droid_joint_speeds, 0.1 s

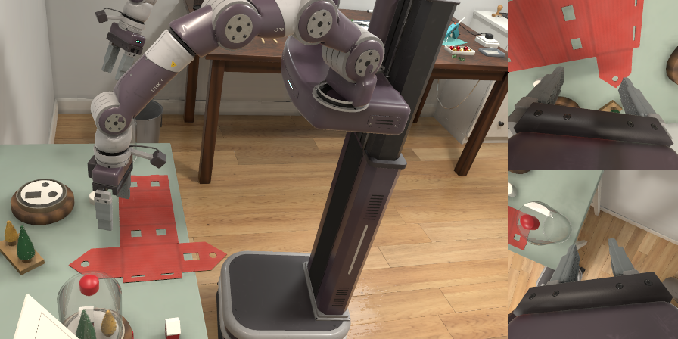R joints -2 48 13 80 36 24 108, 602 -118 185, 31 25 -92, 67 -75 2, 51. L joints 19 58 22 56 -1 44 -32, 542 360 107, -1 1 -100, 22 98 0, 94. Torso joints 806. Base. Camera 429 1165 800, -16 -80 -57, -98 10 15

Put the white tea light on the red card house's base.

[0.08, 0.05, 0.00, -0.05, 0.13, -0.04, 0.13, 0.46, -0.56, 0.39, -0.22, -0.38, -0.12, 0.22, 0.56, 0.00, 0.000, 0.000, 0.000, 0.00]
